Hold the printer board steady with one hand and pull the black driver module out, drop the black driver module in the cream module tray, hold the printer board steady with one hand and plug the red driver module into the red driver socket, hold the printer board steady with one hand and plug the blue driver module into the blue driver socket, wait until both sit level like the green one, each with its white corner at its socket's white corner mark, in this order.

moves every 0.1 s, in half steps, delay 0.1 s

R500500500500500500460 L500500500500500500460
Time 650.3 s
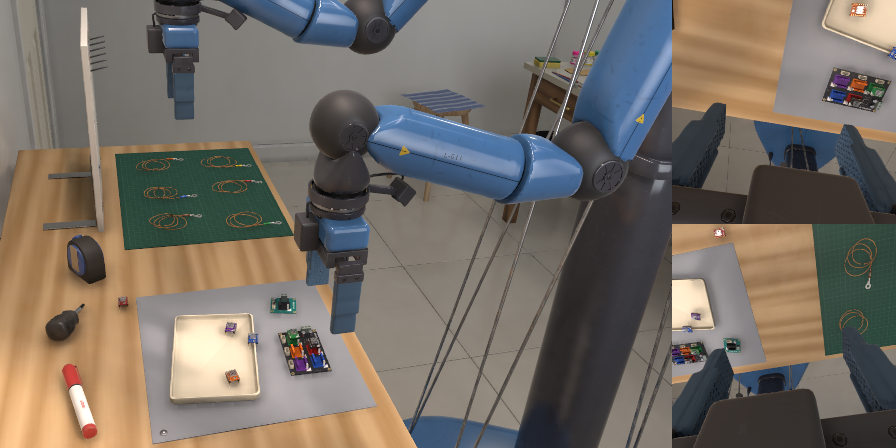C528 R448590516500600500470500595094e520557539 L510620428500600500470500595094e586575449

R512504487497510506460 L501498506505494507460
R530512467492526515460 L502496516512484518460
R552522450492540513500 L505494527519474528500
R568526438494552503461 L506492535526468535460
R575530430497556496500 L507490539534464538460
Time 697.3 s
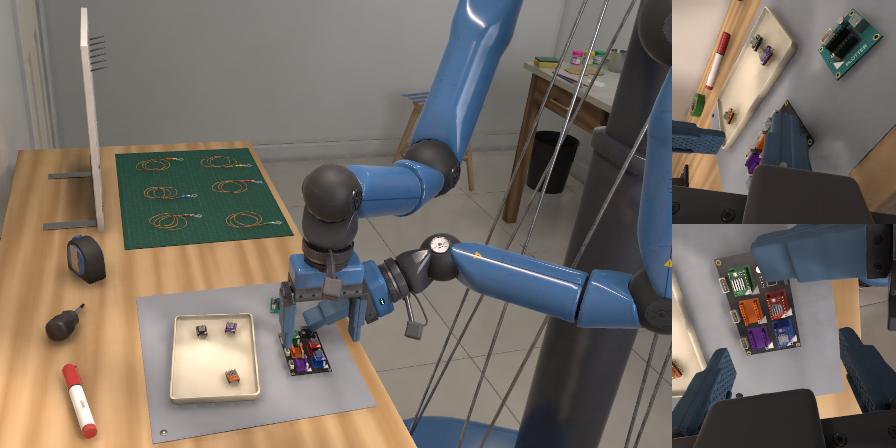C528 R509652453500600500597500526094e551610519 L503657470413542476529585543000e623621446

L502504500
L500490500
R501492506498500502500 L510470503
R510478519495500505500 L523450507
R515472528491500505500 L545450511500500500540
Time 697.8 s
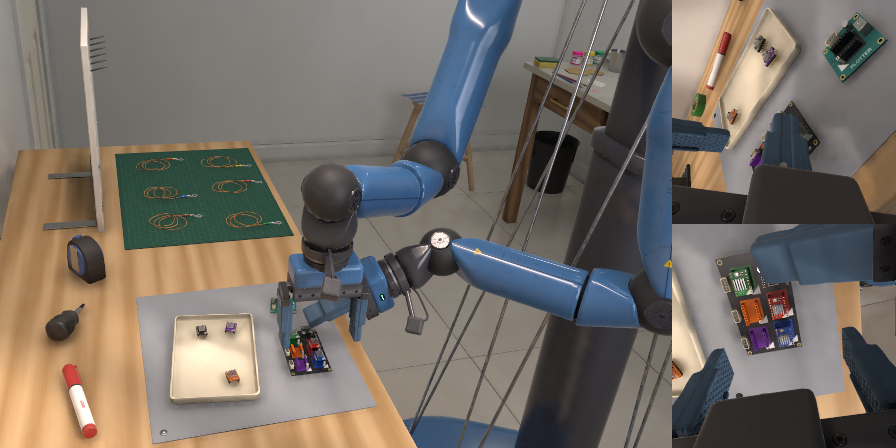C528 R509651454499600498597501526094e552612521 L504653471413544476531584544000e625620444

R515472528491500505500 L564462518500500500540
R510478521493500505500 L564474518500500500540
L551482512500500500540
R500500500 L532490506500500500540
L512496503500500502540
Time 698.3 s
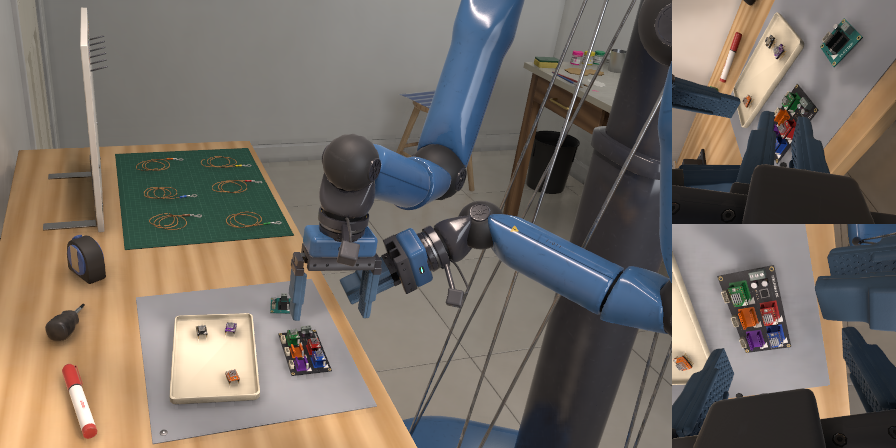C528 R511645459495600493596507525094e555615527 L519644475413544476531584544032e630617435

L502500502500500500540
L500502502500500500540
L500500500
hold
hold
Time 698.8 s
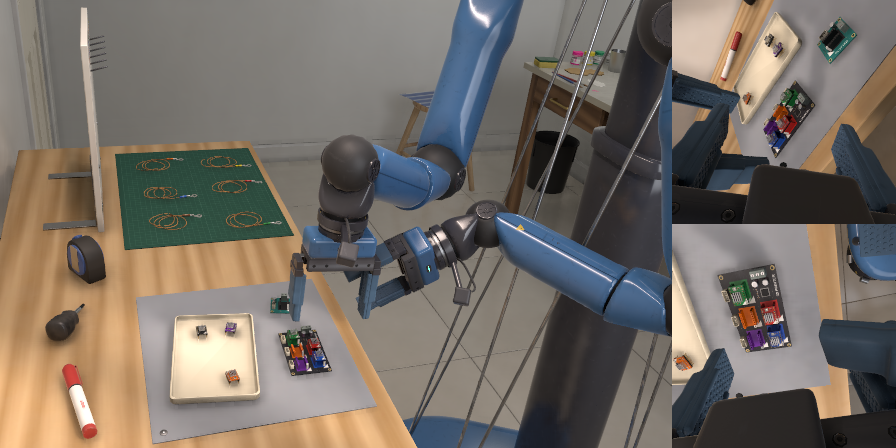C528 R511645459495600493597506525094e555614526 L520644475413544476531585544093e629617434

hold
hold
hold
hold
hold
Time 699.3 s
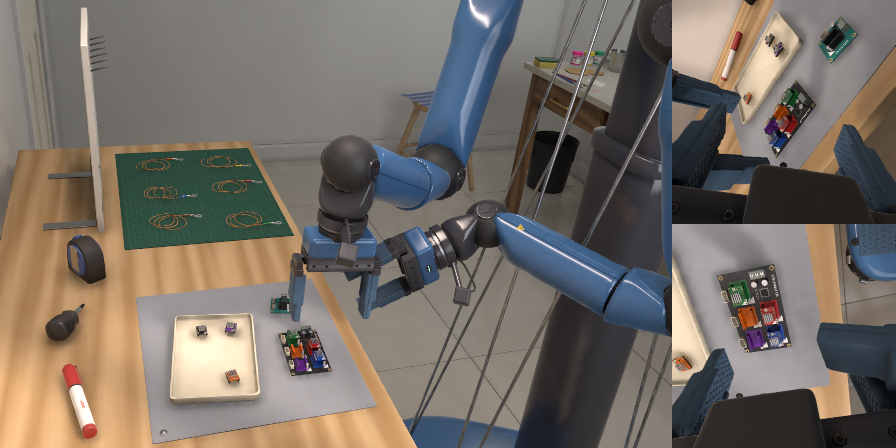C528 R511645459495600493597506525094e555614526 L520644475413544476531585544093e629617434

hold
hold
hold
hold
hold
